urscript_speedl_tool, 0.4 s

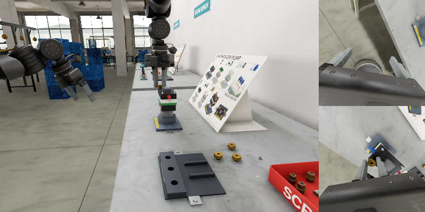R -1 143 755, 0 100 0, 86 0 -50, 27. L -310 187 734, 32 91 27, 81 -11 -58, 110. Base. Camera 298, -1 29 96, 100 2 0

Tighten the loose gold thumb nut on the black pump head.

speedl(in_tool([0.001, 0.001, 0.000, 0.00, 0.00, -2.24]), a=5) # right
rq_move(193) # right
speedl(in_tool([0.000, 0.000, 0.000, 0.00, 0.00, 0.00]), a=5) # left
rq_move(0) # left
set_base([0.000, 0.000, 0.000])
